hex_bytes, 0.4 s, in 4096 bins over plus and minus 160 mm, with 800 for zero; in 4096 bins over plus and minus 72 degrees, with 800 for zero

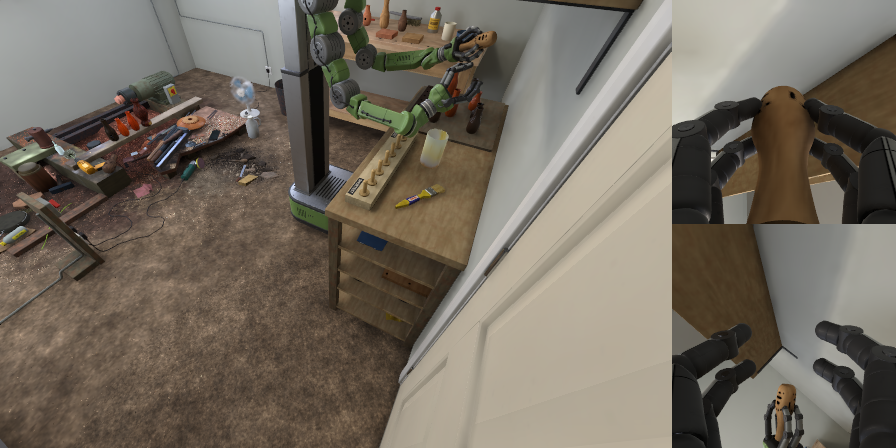R 458 366 993, 78 -58 24, 63 74 -25, 52, tips 18 -34 147, 18 34 147, -18 34 146, -18 -34 147. L 590 355 1312, 55 -48 -69, 19 -73 66, 33, tips 19 23 146, 18 -26 146, -18 -25 146, -18 25 146. Base. Camera 1514, 1 75 66, 100 -1 0

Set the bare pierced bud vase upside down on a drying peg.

51974B87B8AB6487E09498008008008008008008008008008008008005FA6A67818E76DD7ACDB8800800800800800800800800800800800800800800800
